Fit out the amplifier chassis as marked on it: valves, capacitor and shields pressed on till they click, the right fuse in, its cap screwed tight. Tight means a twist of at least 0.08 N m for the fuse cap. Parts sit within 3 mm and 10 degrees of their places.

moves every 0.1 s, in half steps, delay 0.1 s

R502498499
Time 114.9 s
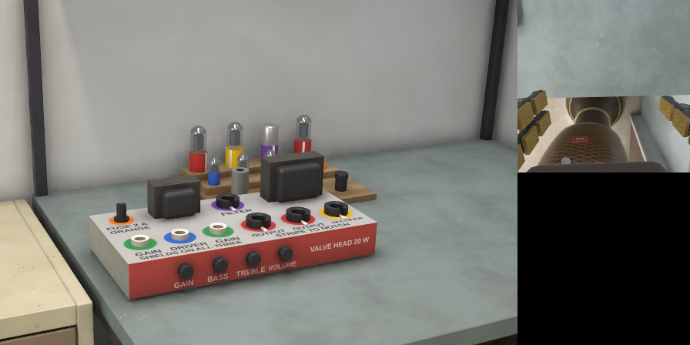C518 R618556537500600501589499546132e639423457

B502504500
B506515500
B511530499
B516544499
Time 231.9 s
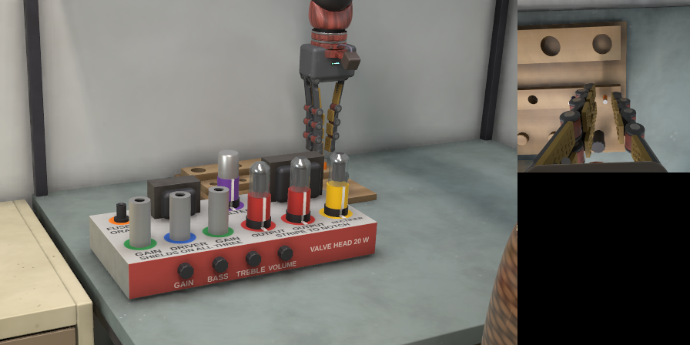C518 R536609624500600500589500546020e569504529

R508524492
R503520495500500500480
R501512496
R501504496
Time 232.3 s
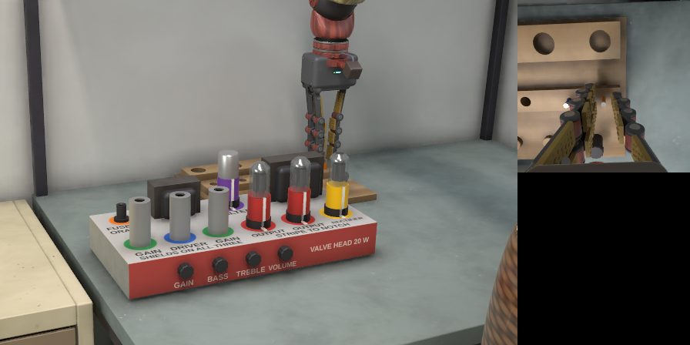C518 R537613623500600500589500546020e569505530

hold
hold
hold
hold
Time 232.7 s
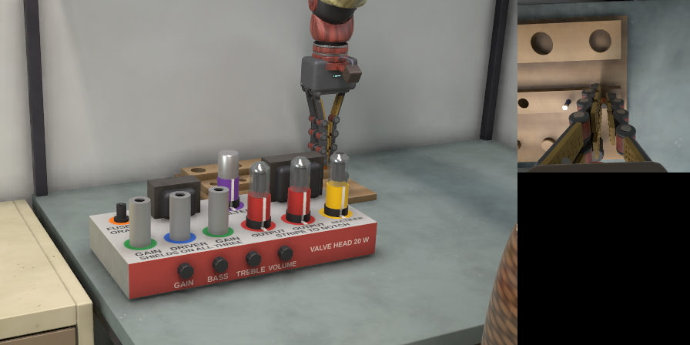C518 R537614623500600500589500546006e569506530

hold
hold
R501492498
R501488498
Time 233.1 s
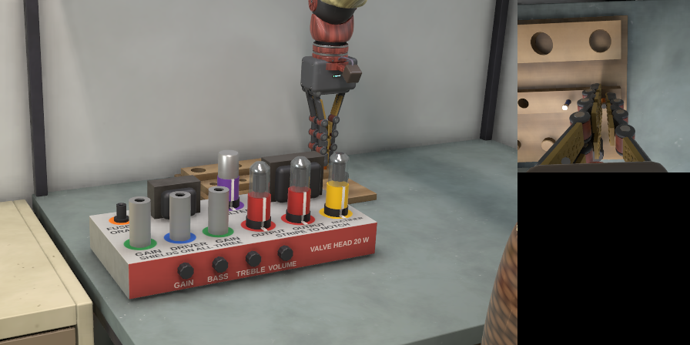C518 R537615623500600500589500546005e569506530

R501480496
R501474496
R498456491
R490442483
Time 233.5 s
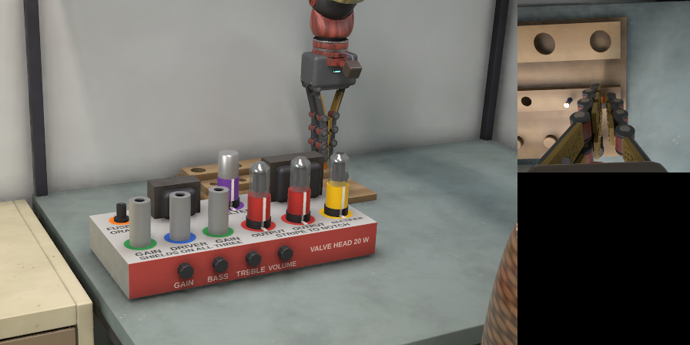C518 R537612623500600500589500546005e569504529

R467438460
R445448436
R430464419
R426472414
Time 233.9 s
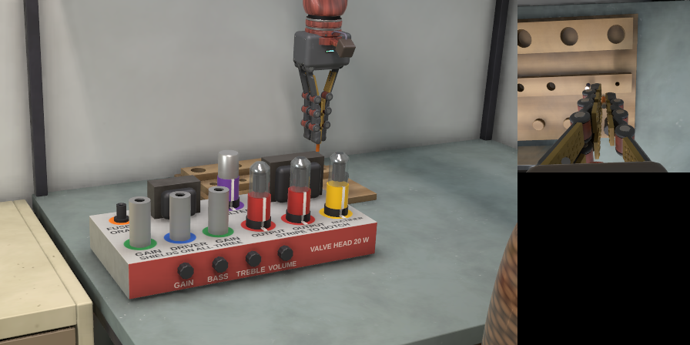C518 R531602617500600501589500546005e567492524

R426478414
R426478414
R427478415
R427480415
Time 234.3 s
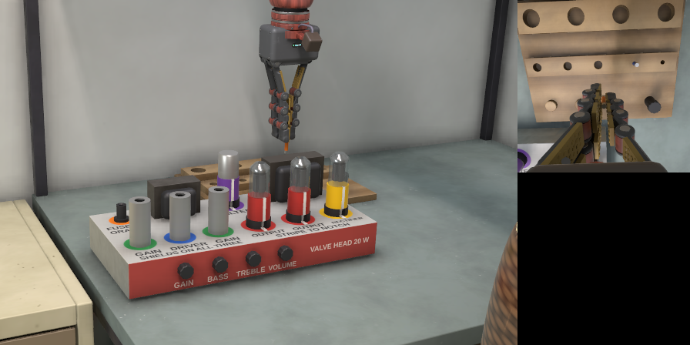C518 R516597600500600501589499546005e559481515

R427478415
R426478414
R427478415
R427478416
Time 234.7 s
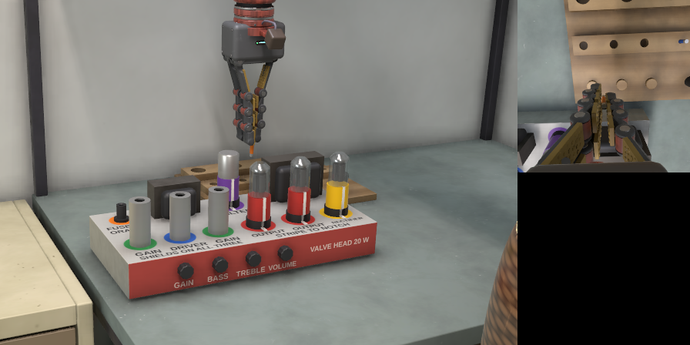C518 R501594583500600501589499546005e552473505

R427478416
R427478415
R427478415
R427480415
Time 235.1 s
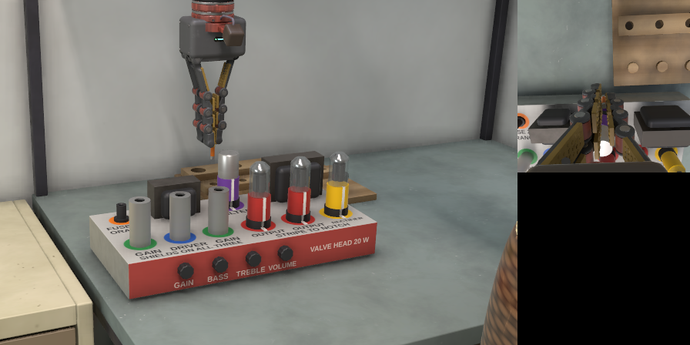C518 R485590566500600501589499546005e545469496

R427480416
R427478416500502500500
R427480416
R431488417
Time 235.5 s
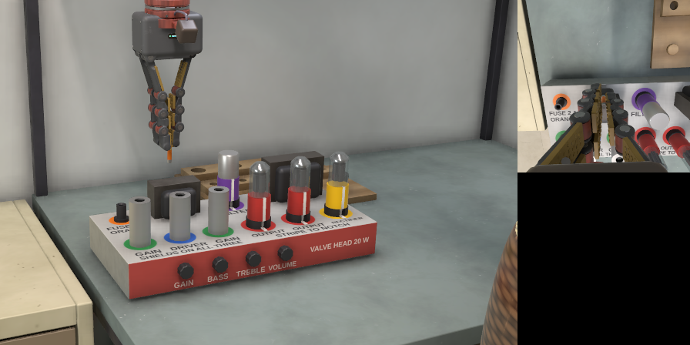C518 R470587550500600501589499545005e538466487

R442514431
R458540447
R477552471
R491540487
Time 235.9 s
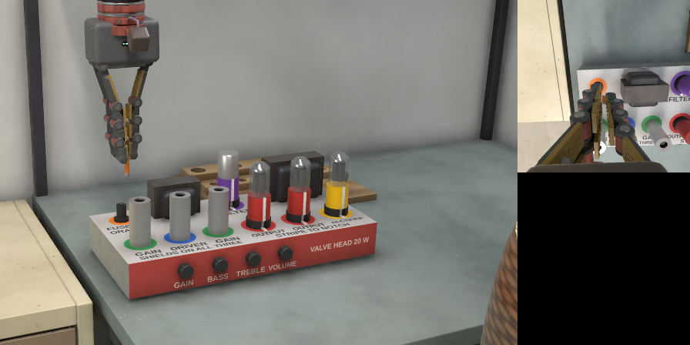C518 R457589535501600501589499545005e531468481

R503520497
hold
hold
hold
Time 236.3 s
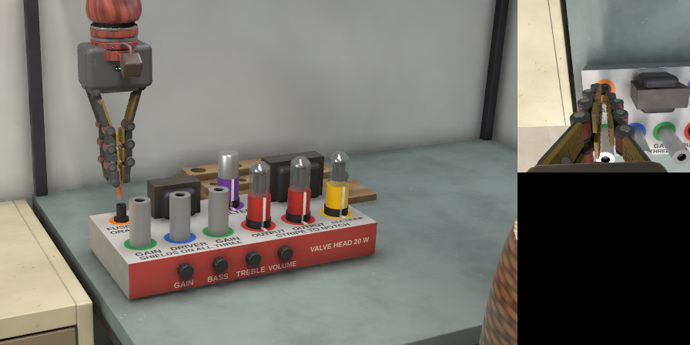C518 R456596534500600501589499545005e529471481

hold
hold
R502496501
hold
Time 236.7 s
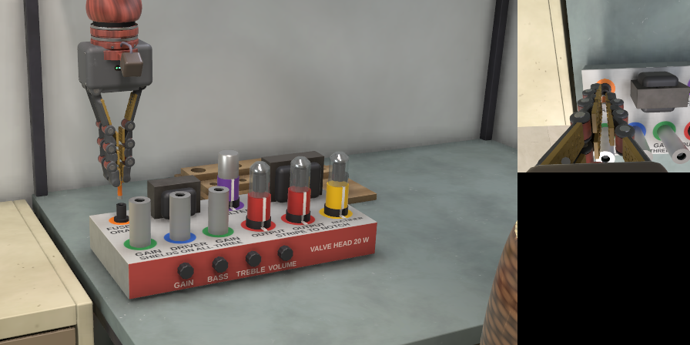C518 R456596534500600501589499545005e529471481

R504500501499500502500
R506504502
R506508502
R506508500
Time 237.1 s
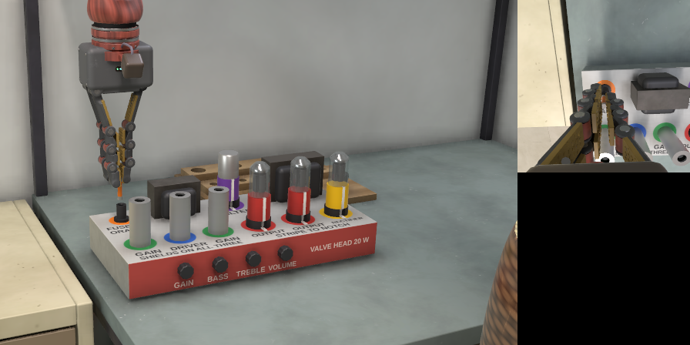C518 R456596534500600501589500545005e529472481

R504508499
R502508499
R502508499
R502510499
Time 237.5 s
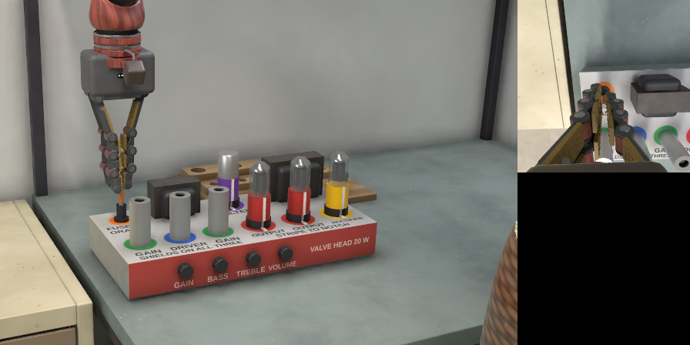C518 R456599535500600500589500545005e529473482

R504510499
R502508499
R502508499
R502508499
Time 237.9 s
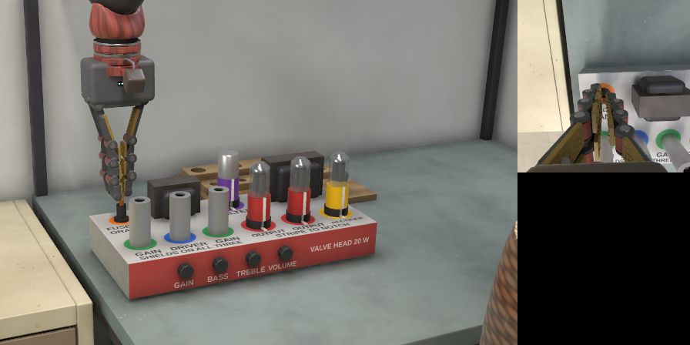C518 R456601535500600500589500545005e528474482

R504506499
hold
hold
R502496499500500500512
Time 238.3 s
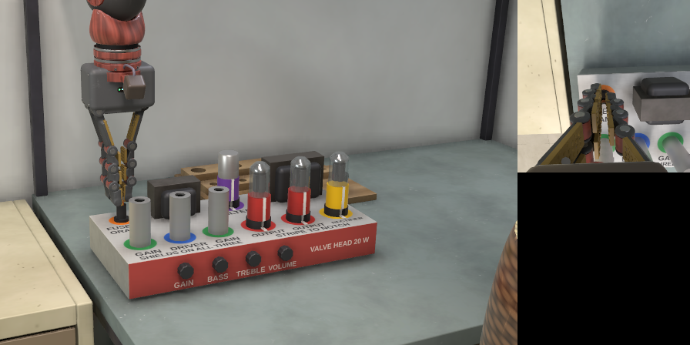C518 R456603535499600501589500545005e528475482

hold
hold
hold
hold
hold
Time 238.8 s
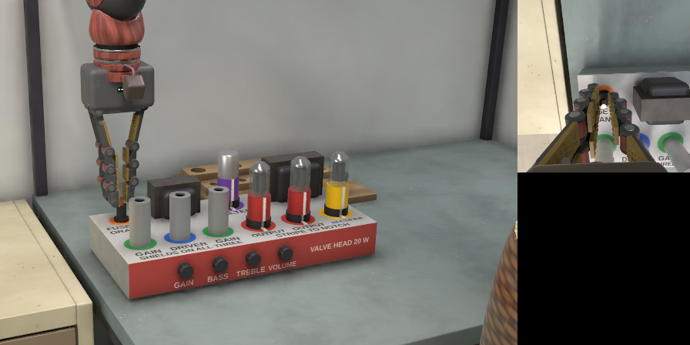C518 R456603535500600500589500545016e528475482

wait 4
R504496501
R506496502
hold
hold
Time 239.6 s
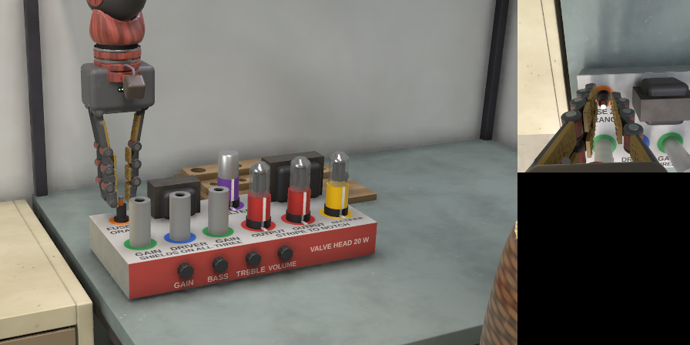C518 R456603535500600500589500545018e528475483

hold
R504470501500498500500
R509442504500492500519
R526416519499482502500
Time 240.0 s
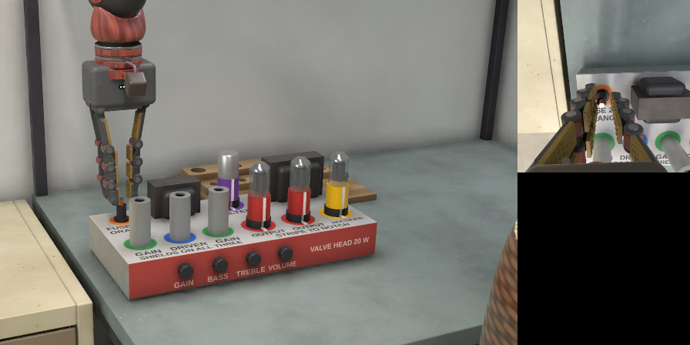C518 R456600535500600500589500546018e528475482

R550416532500472500500
R571436552500466500500
R583462563500464500500
R592488568498464499500
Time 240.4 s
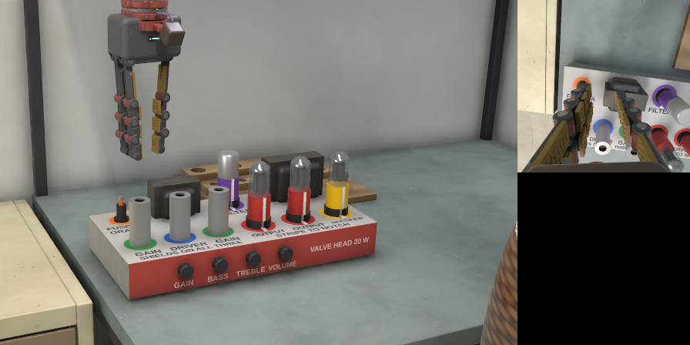C518 R467586543499600501578500562035e536465483

R591496570500466500500
R593500570501466498500
R594498568502464499500
R594500568501464498500
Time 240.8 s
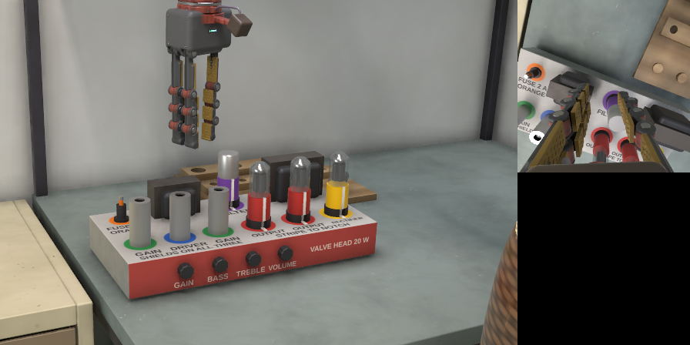C518 R485586557499600500561501579037e545462489

R592498568500466500500
R593500570500466500500
R593500570502464501500
R594500568502464499500
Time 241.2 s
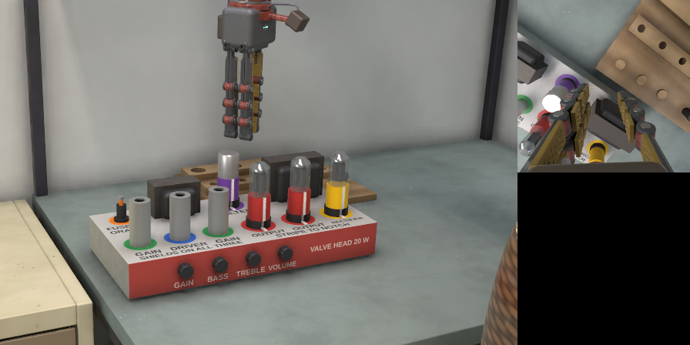C518 R503587571499600499540501592037e554462497

R592500568502466499500
R592500568500466500500
R594502568500466500500
R593504570502464501500
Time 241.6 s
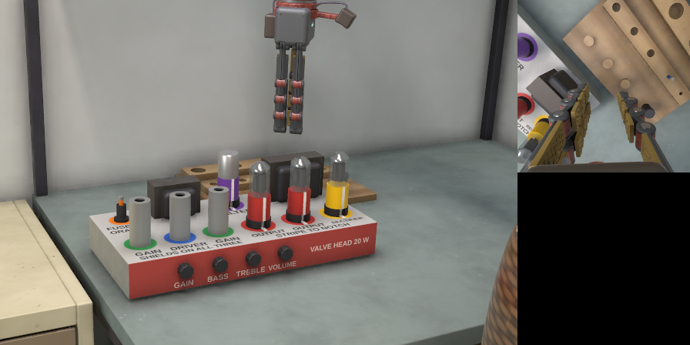C518 R521588585499600499517501599037e563464504

R592512568502464499500
R583534561502464499500
R573556552502466499500
R552576537500470500500
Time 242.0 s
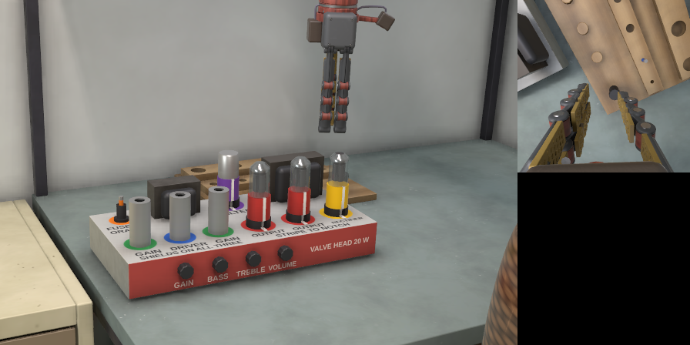C518 R538592598500600500492500600037e571469512

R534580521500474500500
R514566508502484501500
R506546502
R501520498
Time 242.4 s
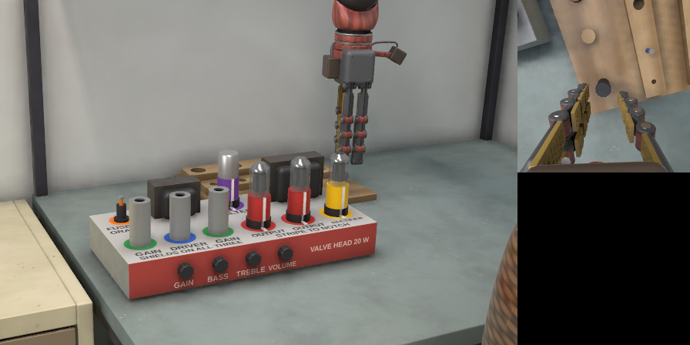C518 R544607603500600499477501597037e573480519

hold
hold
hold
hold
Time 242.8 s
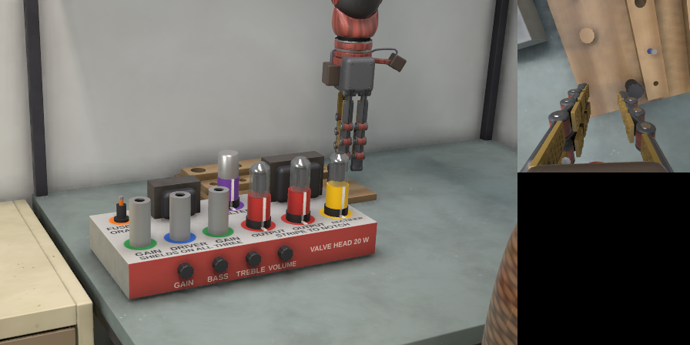C518 R544609603500600500477500597037e573481520

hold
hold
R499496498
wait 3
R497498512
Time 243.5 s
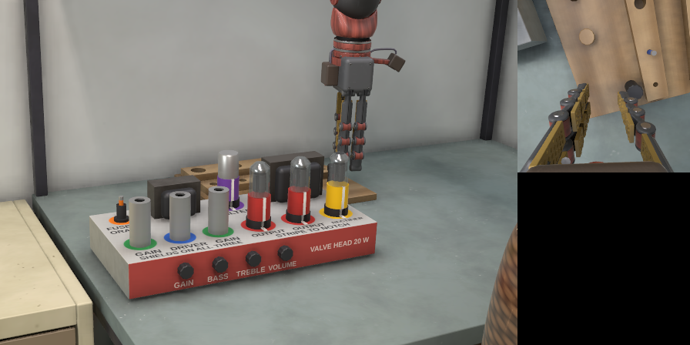C518 R544609603500600500477500597037e573481520

R493498527
R489498541
R490498545
R492496537
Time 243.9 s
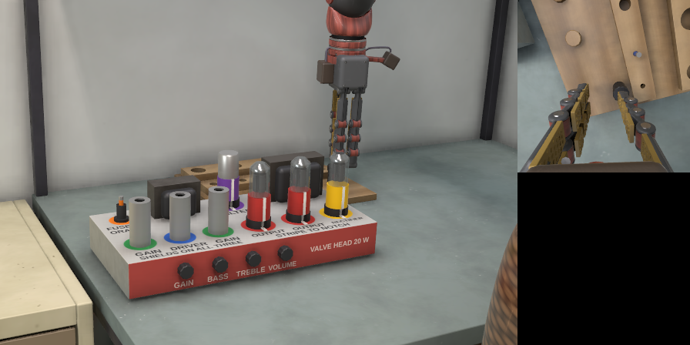C518 R542609609500600500477500597037e572486522

R496498524
R497496510
hold
hold
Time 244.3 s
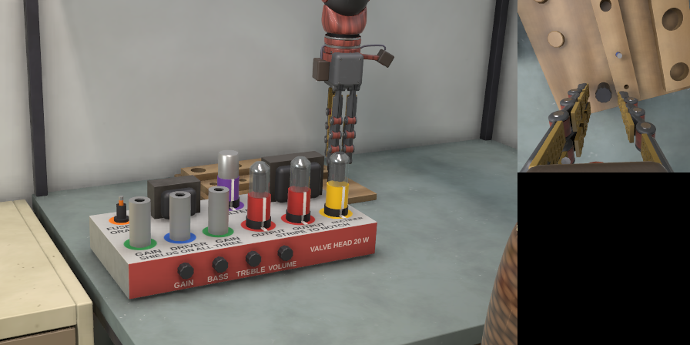C518 R541609614500600500477500597037e571491525

hold
hold
R502510499
R502524499
R503532497
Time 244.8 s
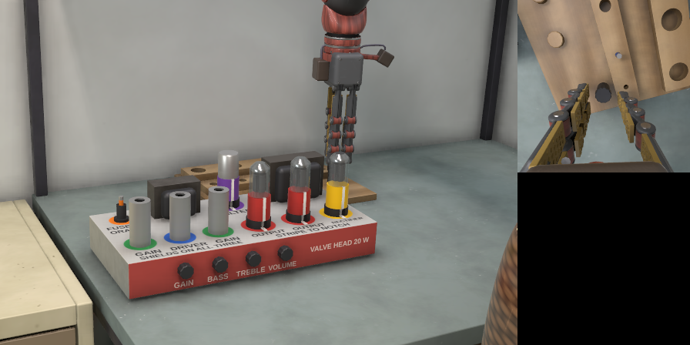C518 R541610614500600500477500597037e571492525

R501528498500500500476
R501516496
R501506496
hold
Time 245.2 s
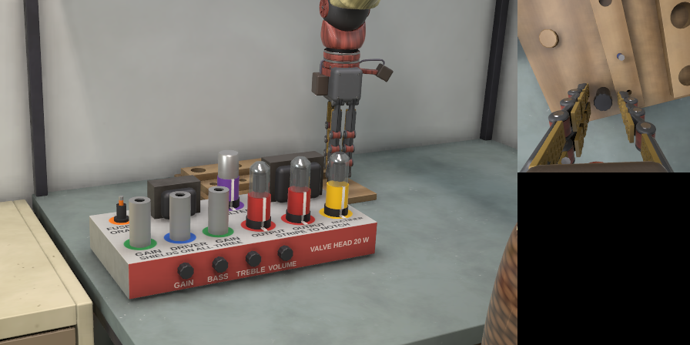C518 R541616614500600499477501597037e571496526

hold
hold
hold
hold
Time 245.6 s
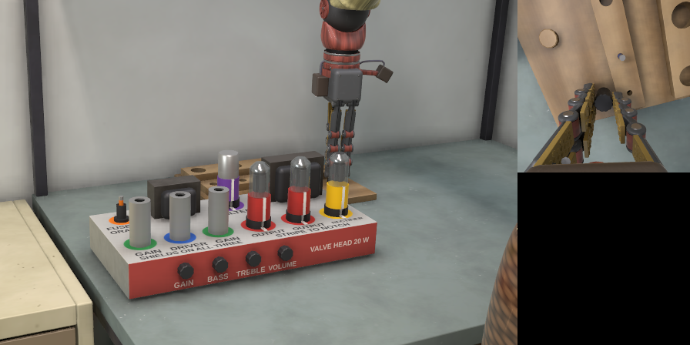C518 R541616614500600500477500597022e571496526

hold
R501494498
R501488498
R501480498
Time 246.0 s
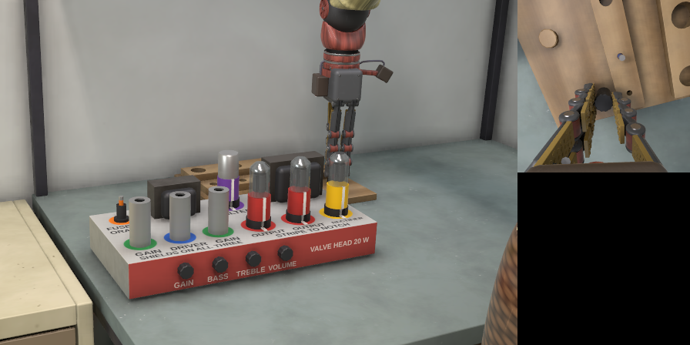C518 R541616614500600500477500597021e571496526

R501472498
R501456496
R498436493500496500500
R488412484500484500500
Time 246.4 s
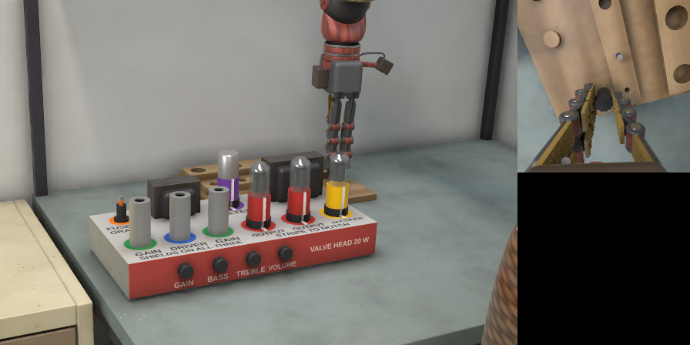C518 R541612614500600500477500597021e571493525

R474400472500470500500
R454408455500462500500
R436428437500460500500
R425456424498460499500
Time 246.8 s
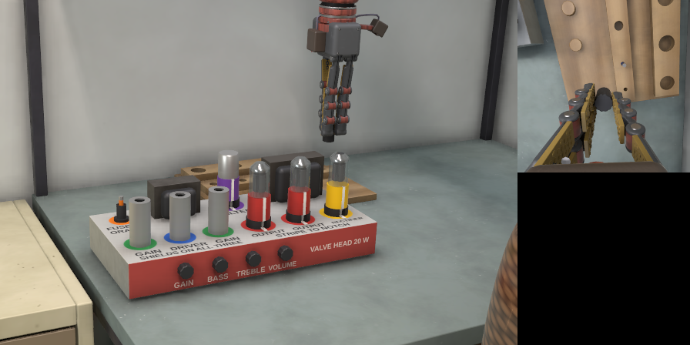C518 R536594609500600501461499592021e570479519

R418474418498462499500
R417488416498462499500
R416490418500460500500
R418492418500460500500
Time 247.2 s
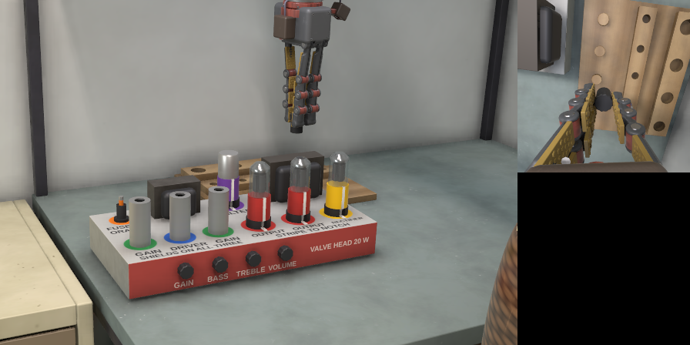C518 R520588594500600500438500578021e562471510

R421492417499462502500
R421492417498462501500
R418492418498460501500
R418492418498460499500
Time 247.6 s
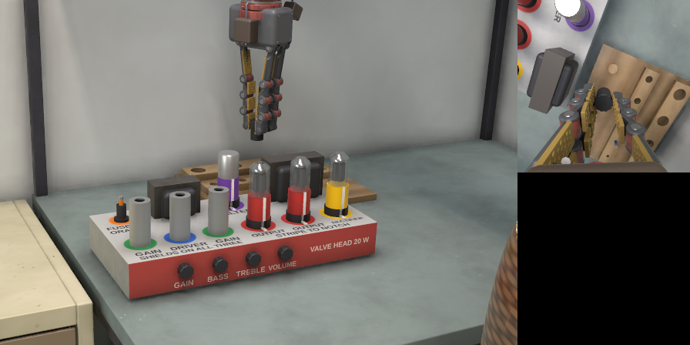C518 R503587578500600501419500558021e555466501

R418492418499462502500
R418492418499462502500
R421492417499462502500
R420492419499460502500
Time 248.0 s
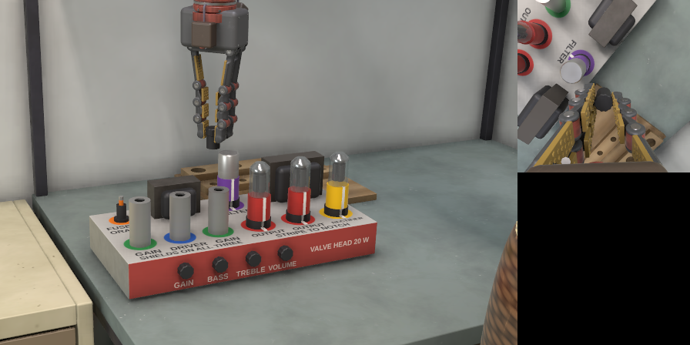C518 R486587561501600501406500534021e546464493

R418492418499460502500
R418492418499460502500
R420494421500462500500
R432512430500464500500
